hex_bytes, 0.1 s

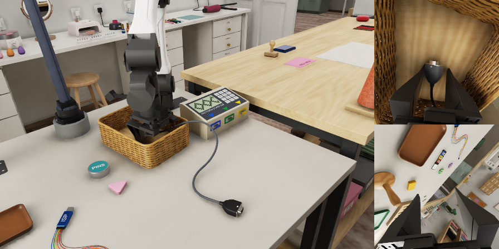R -449 322 352, 60 61 -51, 79 -56 26, 75. L -141 430 703, 3 100 3, 61 -4 79, 46. Camera 448, -2 49 87, 100 4 0

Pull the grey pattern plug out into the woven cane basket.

8008008008008008000007FD81D7907EF7D67F8630
